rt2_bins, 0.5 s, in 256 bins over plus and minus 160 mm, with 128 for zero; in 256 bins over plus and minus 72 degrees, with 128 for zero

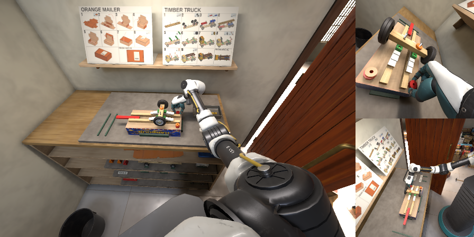R 582 -379 108, 0 0 -100, 76 65 0, 10, tips 15 28 124, 16 63 126, 6 43 65, -10 42 57, -22 41 52. Base. Head -33 46. Camera 61 -48 689, 59 -37 -72, -54 -84 0

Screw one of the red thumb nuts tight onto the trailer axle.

0 129 129 173 128 127 129 255 128 128 128 128 128 128 128 129 127 128 128 128 128 128 128 128 128 128 128 128
